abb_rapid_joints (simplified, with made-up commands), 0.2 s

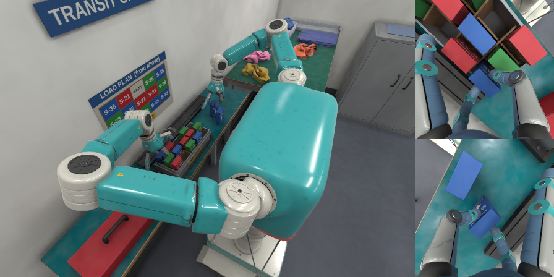R joints 90 86 -98 120 -79 60 -122, 395 -321 81, 4 17 -98, 98 -19 1, 21, tips 0 -17 124, 93 0 111, 0 17 124, -94 0 111. L joints 97 47 -92 103 -73 65 -110, 429 96 90, -7 -18 -98, -100 1 7, 24, tips 0 19 123, 86 0 116, 0 -18 124, -87 0 116. Torso joints 429. Base. Camera -2 472 744, 33 -60 -73, -88 -47 -2
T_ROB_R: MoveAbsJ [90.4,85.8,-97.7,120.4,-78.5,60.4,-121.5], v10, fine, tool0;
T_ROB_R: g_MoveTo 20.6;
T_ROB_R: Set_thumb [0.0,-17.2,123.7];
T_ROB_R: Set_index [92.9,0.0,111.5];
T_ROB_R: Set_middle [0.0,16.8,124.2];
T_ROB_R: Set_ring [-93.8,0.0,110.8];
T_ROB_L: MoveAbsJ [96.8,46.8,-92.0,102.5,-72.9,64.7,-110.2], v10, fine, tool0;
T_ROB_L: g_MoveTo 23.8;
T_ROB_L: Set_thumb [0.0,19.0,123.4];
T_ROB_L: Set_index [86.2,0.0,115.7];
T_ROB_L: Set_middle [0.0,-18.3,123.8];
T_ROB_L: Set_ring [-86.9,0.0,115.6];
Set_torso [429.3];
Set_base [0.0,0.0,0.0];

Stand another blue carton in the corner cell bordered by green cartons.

T_ROB_R: MoveAbsJ [91.4,86.2,-97.2,120.5,-77.6,61.5,-121.6], v50, fine, tool0;
T_ROB_R: g_MoveTo 5.6;
T_ROB_R: Set_thumb [0.0,-14.2,121.7];
T_ROB_R: Set_index [94.9,0.0,109.5];
T_ROB_R: Set_middle [0.0,10.8,121.2];
T_ROB_R: Set_ring [-94.8,0.0,109.8];
T_ROB_L: MoveAbsJ [99.0,48.0,-92.3,102.9,-70.5,65.3,-110.5], v100, fine, tool0;
T_ROB_L: g_MoveTo 26.9;
T_ROB_L: Set_thumb [0.0,20.4,123.5];
T_ROB_L: Set_index [86.8,0.0,115.5];
T_ROB_L: Set_middle [0.0,-19.9,123.9];
T_ROB_L: Set_ring [-86.8,0.0,115.6];
